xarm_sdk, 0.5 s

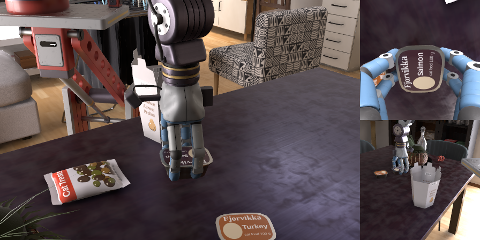R 595 460 87, 1 0 -100, -93 -36 -1, 55, tips 19 -37 146, 18 34 146, -18 37 147, -18 -36 147. Base. Camera 1183 566 451, -89 -16 -43, -18 98 0
arm.set_servo_cartesian([594.7, 460.5, 86.9, -179.5, -0.1, -69.2])
arm.set_gripper_position(372)
arm.move_thumb(18.5, -36.7, 146.3)
arm.move_index(18.4, 34.4, 146.1)
arm.move_middle(-18.4, 36.6, 146.7)
arm.move_ring(-18.4, -36.2, 146.6)
base.move(0.0, 0.0, 0.0)

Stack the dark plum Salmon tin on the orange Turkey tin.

arm.set_servo_cartesian([659.7, 562.0, 86.4, -179.6, 0.3, -74.3])
arm.set_gripper_position(271)
arm.move_thumb(18.4, -31.2, 146.1)
arm.move_index(18.4, 25.2, 144.5)
arm.move_middle(-18.4, 25.1, 144.9)
arm.move_ring(-18.4, -25.0, 144.9)
